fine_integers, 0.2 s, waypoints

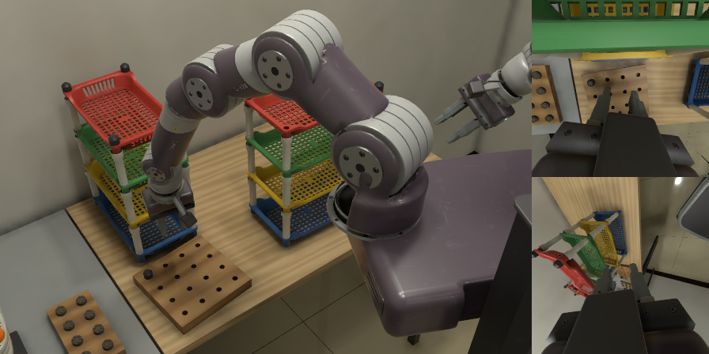R 391 -88 346, 32 50 -80, -78 -34 -53, 35. L 424 490 150, 23 2 -97, 23 -97 4, 34. Base. Camera -505 431 1037, 76 -12 -64, -17 -98 -2
39052,-8793,34584,-21622,12672,-387,3451,42379,48999,15001,30895,3667,3664,3408,0,0,0

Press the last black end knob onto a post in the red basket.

39064,-8776,34563,-21628,12675,-383,3451,40750,52397,10967,31129,4208,3231,3408,-8,5,-2
